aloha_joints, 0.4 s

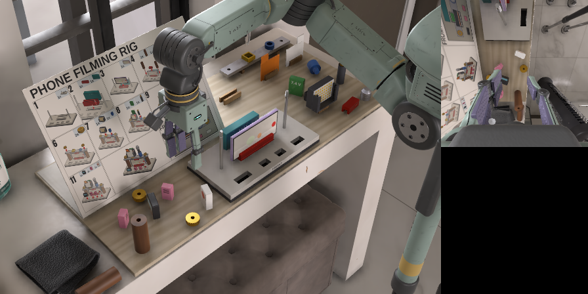R joints -3 114 -82 96 -65 95 10, 505 407 178, -1 -1 -100, -100 -4 1, 50. Torso joints 613. Base. Camera -235 953 1039, 56 -48 -68, -65 -76 0
[-0.054, 1.985, -1.431, 1.684, -1.135, 1.660, 0.178, 0.41, 0.613, 0.000, 0.000, 0.000]

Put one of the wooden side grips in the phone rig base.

[-0.349, 1.960, -1.543, 1.387, -1.190, 1.666, 0.153, 0.41, 0.613, 0.000, 0.000, 0.000]
